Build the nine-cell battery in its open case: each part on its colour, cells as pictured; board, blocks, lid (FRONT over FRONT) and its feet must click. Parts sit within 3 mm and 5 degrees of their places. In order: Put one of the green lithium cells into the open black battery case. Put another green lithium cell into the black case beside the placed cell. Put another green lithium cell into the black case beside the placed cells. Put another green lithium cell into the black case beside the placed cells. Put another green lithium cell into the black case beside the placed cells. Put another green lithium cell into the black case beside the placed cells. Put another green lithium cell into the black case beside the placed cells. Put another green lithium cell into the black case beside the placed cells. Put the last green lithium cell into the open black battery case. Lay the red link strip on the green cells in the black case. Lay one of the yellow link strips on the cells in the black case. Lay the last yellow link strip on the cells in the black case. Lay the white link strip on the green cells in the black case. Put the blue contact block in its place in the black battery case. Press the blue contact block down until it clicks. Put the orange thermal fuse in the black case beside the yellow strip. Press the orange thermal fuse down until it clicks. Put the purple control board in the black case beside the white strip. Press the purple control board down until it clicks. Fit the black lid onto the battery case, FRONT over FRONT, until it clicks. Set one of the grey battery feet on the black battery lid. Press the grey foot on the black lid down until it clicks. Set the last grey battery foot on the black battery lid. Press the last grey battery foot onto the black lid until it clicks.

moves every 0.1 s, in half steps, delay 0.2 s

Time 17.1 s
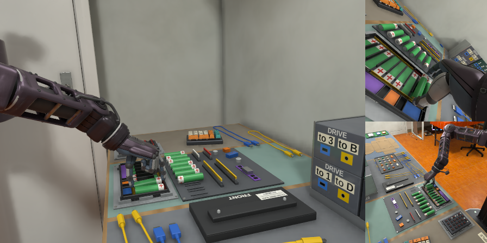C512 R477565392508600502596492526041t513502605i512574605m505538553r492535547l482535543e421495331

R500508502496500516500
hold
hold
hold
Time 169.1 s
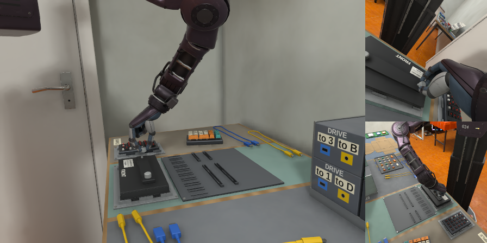C512 R469556425500600500400500492008t512527604i520549605m505548606r491536547l482535542e512472382

hold
hold
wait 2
R496506501
R492512502498502500500
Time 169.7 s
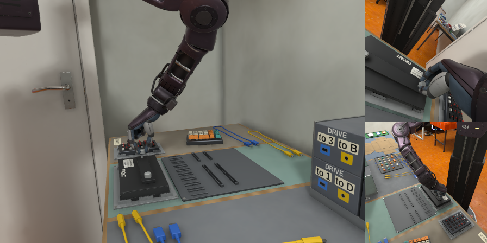C512 R469557425500600500400500491008t512527604i520549605m505548606r491536547l482535542e512472383

R492518502
R496516501
R498510500
hold
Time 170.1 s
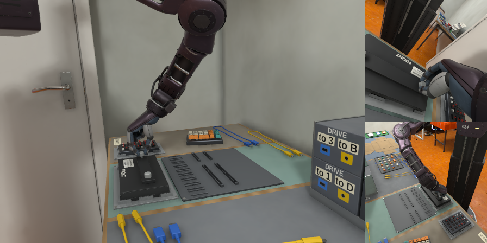C512 R468559425500600499400500492008t512527604i520549605m505548606r491536547l482535542e511474384

hold
Rt501510497i499495498m500495498
R498496500t500504499i500498499m500498499
R498492500t500499500i500501500m500501500
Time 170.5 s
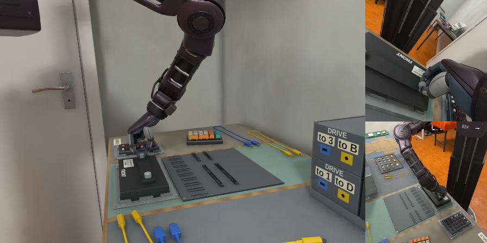C512 R468560425500600499400500492008t512527604i520549605m505548605r491536547l482535542e511475384

R498488500t500497500i500503500m500503500
R496486501t500496500i500505500m500505500e505484505
R494484500e505484505
R484486500t500499500i500503500m500505500r500500501l500500501
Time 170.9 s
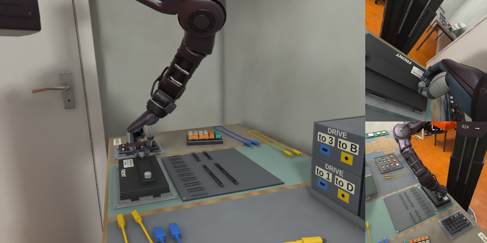C512 R468559425500600499400500492013t512525604i520551605m505550606r491536547l482535542e511474384

R477490500r501497503l500499502
R475498500r500498505l500498505
R477502500t501501500r500499503l500499503
R484508500i499501500r500500502
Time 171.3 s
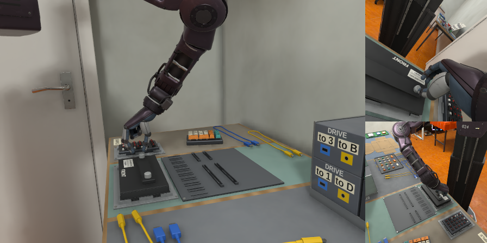C512 R466557425500600499400500492019t512523604i521554605m505555606r492534549l482534544e512472385

R492512500r500501503l501500501
R498516500
R500518500r500501503
R498518500r500500502l500500501
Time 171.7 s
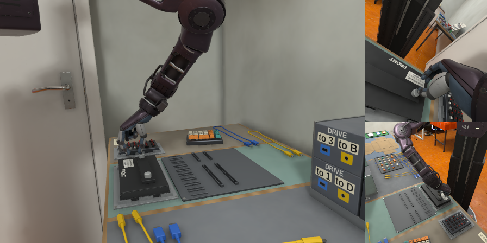C512 R463558425500600499400500492019t513524604i520555605m505556606r492534553l482533547e511473386

R498518499t499498501l500500501
R498516499l500500501
Rl500500501
Rt498498501l500500501
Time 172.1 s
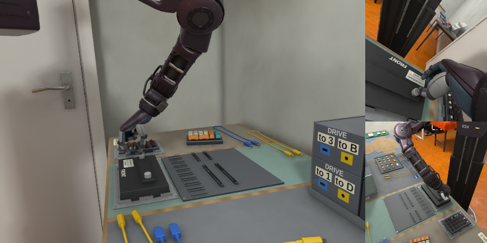C512 R463558426501600500400501492018t514525604i520555605m505556606r492534555l482533548e510473386

R500506498t498483501i500512501m500512500l500500501
R500486498t498467499i500524500m500524499
R509460496t499454494i500532499m500532499l501500501
R522430490
R535414483t501490498
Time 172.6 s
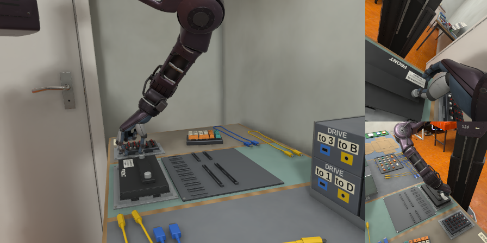C512 R463558425501600499400501492040t512513605i520566606m505566606r492534555l482533549e511472386

R542412479t501504502
R542424479500500500500t501508503m500501500
R535440485t500505502
R524460490500500500500
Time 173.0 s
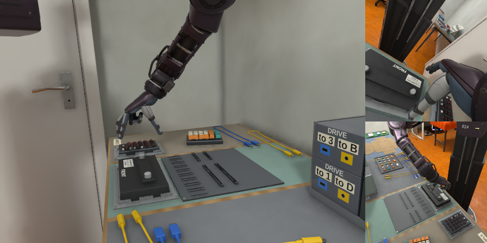C512 R469544423500600500400500492081t512484601i520589604m505589605r492534555l482533550e516463379

hold
hold
R498500500
hold
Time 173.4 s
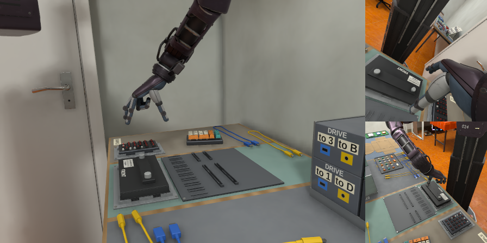C512 R475535420500600500400500492081t512489603i520589604m505590605r492534555l482533550e519457373

hold
hold
hold
R498502500
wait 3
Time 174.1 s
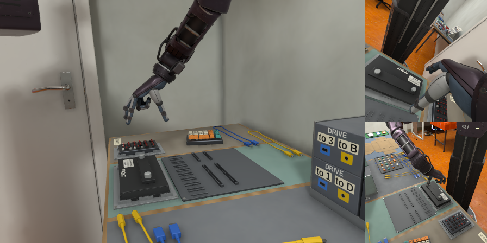C512 R475535420500600500400500492081t512489603i520589604m505590605r492534555l482533550e519457373

hold
hold
hold
hold
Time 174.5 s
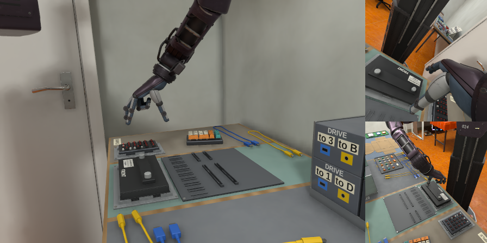C512 R475535420500600500400500492081t512489603i520589604m505590605r492534555l482533550e519457373

hold
hold
hold
hold
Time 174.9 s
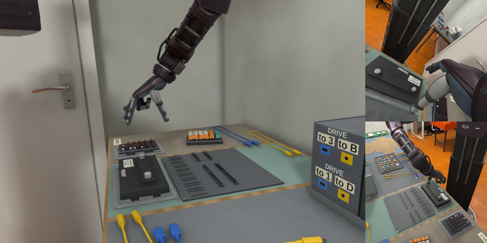C512 R475535420500600500400500492081t512489603i520589604m505590605r492534555l482533550e519457373

done
